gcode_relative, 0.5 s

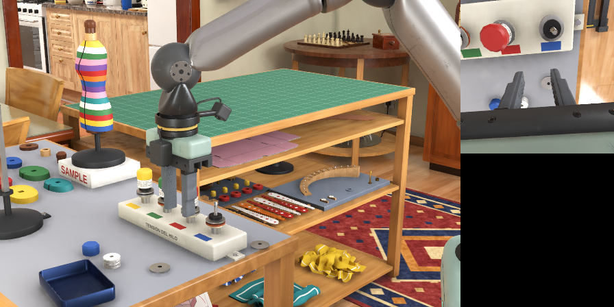R 563 175 88, 1 0 -100, -87 50 0, 36. Base. Camera 207 1084 465, 27 -92 -29, -96 -28 0

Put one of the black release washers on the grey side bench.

G91 G1 X-45.8 Y-33.8 Z5.3
